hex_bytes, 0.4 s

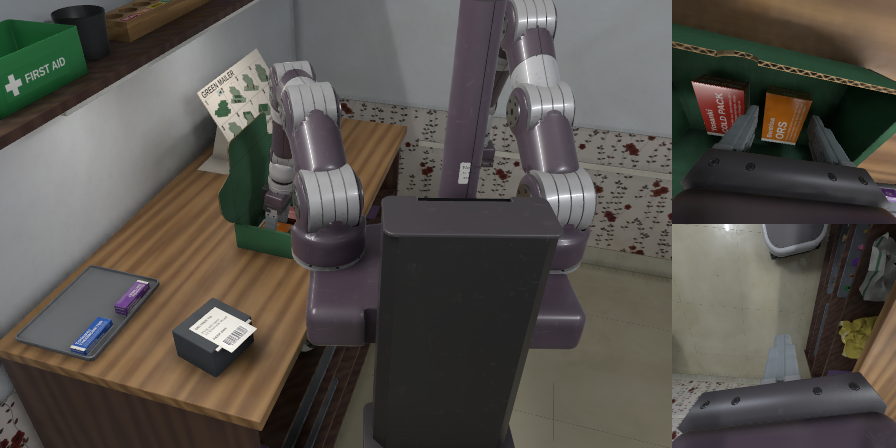R 316 735 1195, 0 100 0, -100 0 4, 0. L -162 874 1241, -17 98 5, -32 0 -95, 69. Base. Camera 908, 0 57 82, 100 1 0

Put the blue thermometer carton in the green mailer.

7FE800801800800800FEA73FA233C7840833A50765800800800
